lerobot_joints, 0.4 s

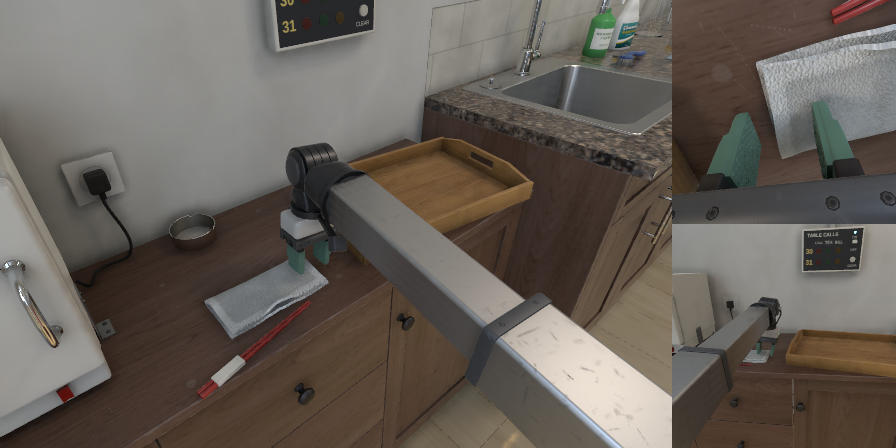R joints 6 95 259 266 7 -96 -5, 994 -92 32, 0 12 -99, 1 99 12, 45. Camera 487 239 530, 65 -50 -57, -63 -78 -3
{"j1.pos": 6.2, "j2.pos": 95.1, "j3.pos": 259.2, "j4.pos": 265.8, "j5.pos": 6.9, "j6.pos": -96.0, "j7.pos": -5.1, "grip.pos": 48}

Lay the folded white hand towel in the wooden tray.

{"j1.pos": 5.7, "j2.pos": 94.3, "j3.pos": 258.0, "j4.pos": 264.5, "j5.pos": 7.0, "j6.pos": -95.0, "j7.pos": -4.8, "grip.pos": 28}
